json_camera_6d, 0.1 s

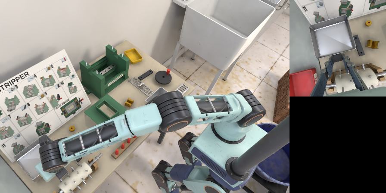R -347 284 885, -33 42 85, 64 -56 52, 35. Base. Camera 1749, 13 -59 -80
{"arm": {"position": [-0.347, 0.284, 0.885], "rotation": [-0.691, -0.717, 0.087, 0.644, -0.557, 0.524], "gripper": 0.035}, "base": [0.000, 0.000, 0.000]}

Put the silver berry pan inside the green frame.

{"arm": {"position": [-0.318, 0.240, 0.872], "rotation": [-0.694, -0.714, 0.094, 0.644, -0.558, 0.523], "gripper": 0.000}, "base": [0.000, 0.000, 0.000]}
